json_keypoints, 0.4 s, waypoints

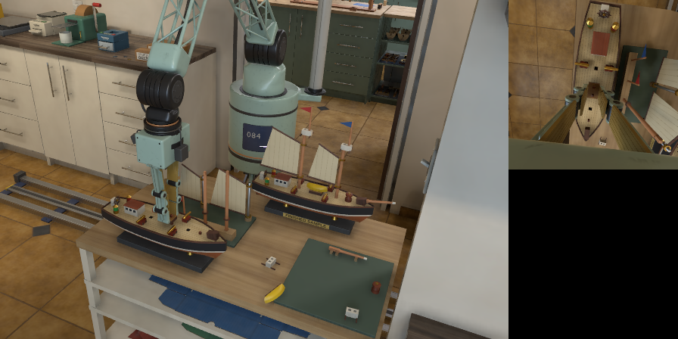R 852 -138 936, 0 0 -100, -96 28 0, 27. Base. Camera 1814 217 1635, -87 -12 -49, -16 99 4
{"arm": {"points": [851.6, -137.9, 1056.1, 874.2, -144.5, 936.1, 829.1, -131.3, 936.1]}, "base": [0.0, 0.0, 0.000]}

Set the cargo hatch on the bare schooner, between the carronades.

{"arm": {"points": [851.8, -137.2, 1046.9, 861.5, -140.0, 926.9, 842.2, -134.4, 926.9]}}
